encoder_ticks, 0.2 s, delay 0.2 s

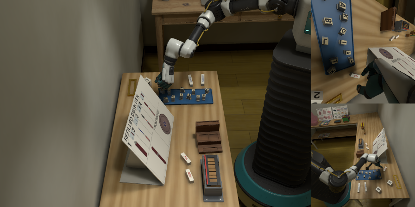R joints -16 72 92 60 -47 -66, 384 -632 115, 20 -67 -71, 49 70 -52, 17, tips 15 24 124, 15 69 125, 6 44 74, -10 40 66, -21 39 59. Torso joints 416. Base. Camera 1589 176 1237, -62 -43 -65, -53 85 -5
1861,2864,3097,2734,1512,1292,17,15,24,124,15,69,125,6,44,74,-10,40,66,-21,39,59,416,0,0,2048

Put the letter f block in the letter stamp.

1958,2835,2949,3087,1461,1212,17,15,24,124,15,70,126,6,44,74,-10,40,66,-21,39,59,416,0,0,2048
